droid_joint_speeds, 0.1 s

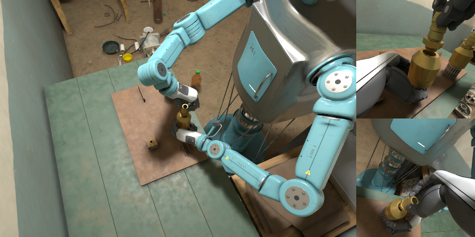R joints 72 -7 -58 60 88 -111 -94, 410 53 966, 0 0 -100, -95 32 0, 16, tips 15 31 124, 24 61 125, 6 62 125. L joints 48 49 -87 105 -7 -8 125, 411 56 827, -13 -80 -59, -99 16 -1, 42, tips 15 -18 124, 21 -74 125, 4 -75 125. Torso joints 320. Base. Camera 569 457 1664, -15 -45 -88, -96 26 3

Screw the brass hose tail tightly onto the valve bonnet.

[0.00, 0.09, -0.15, -0.01, 0.21, 0.14, -0.08, 0.99, 0.000, -0.011, 0.000, 0.000, 0.000, 0.000, 0.000, 0.000, 0.000, -0.03, -0.02, 0.01, -0.04, -0.01, 0.02, 0.00, 0.71, 0.000, 0.000, 0.000, 0.000, 0.000, 0.000, 0.000, 0.000, 0.000, 0.009, 0.000, 0.000, 0.00]
